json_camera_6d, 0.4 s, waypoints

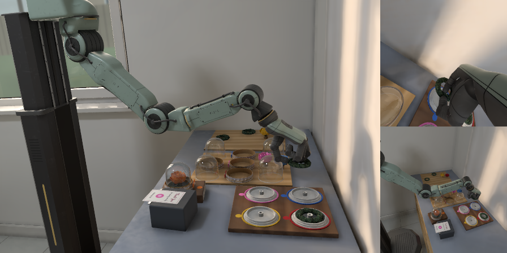R 330 124 1092, 7 96 27, 96 1 -30, 3, tips 22 39 128, 24 69 131, 8 54 78, -13 51 69. Base. Camera 550, -8 -96 -27
{"arm": {"position": [0.330, 0.124, 1.092], "rotation": [0.286, -0.283, 0.915, 0.955, 0.010, -0.296], "gripper": 0.003, "thumb": [0.022, 0.039, 0.128], "index": [0.024, 0.069, 0.131], "middle": [0.008, 0.054, 0.078], "ring": [-0.013, 0.051, 0.069]}, "base": [0.000, 0.000, 0.000]}

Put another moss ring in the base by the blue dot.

{"arm": {"position": [0.338, 0.174, 1.069], "rotation": [0.308, -0.279, 0.909, 0.948, 0.013, -0.317], "gripper": 0.000, "thumb": [0.023, 0.042, 0.127], "index": [0.025, 0.065, 0.129], "middle": [0.008, 0.053, 0.079], "ring": [-0.013, 0.050, 0.070]}, "base": [0.000, 0.000, 0.001]}
